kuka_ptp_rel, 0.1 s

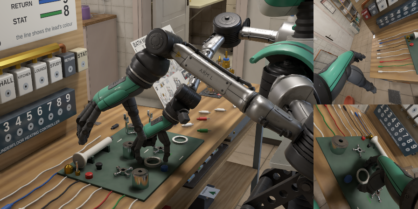R joints 103 4 -115 101 51 -55 86, 419 148 26, 1 0 -100, 86 51 0, 63, tips 15 8 124, 24 85 125, 6 85 125, -10 40 66, -21 39 60. L joints 101 121 -68 130 83 -82 36, 312 494 273, 1 0 -100, -88 -47 -1, 96, tips 15 12 123, 21 -106 124, 4 -106 125, -13 -107 122, -28 -104 102. Torso joints 269. Base. Camera -152 1139 648, 46 -81 -36, -87 -49 0

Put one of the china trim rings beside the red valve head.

R: PTP_REL {A1 -0.21, A2 -0.17, A3 -0.01, A4 -0.52, A5 0.35, A6 0.21, A7 -0.39}
R: GRIP(62.9)
L: PTP_REL {A1 -0.03, A2 -0.05, A3 -0.04, A4 -0.07, A5 -0.03, A6 0.03, A7 -0.01}
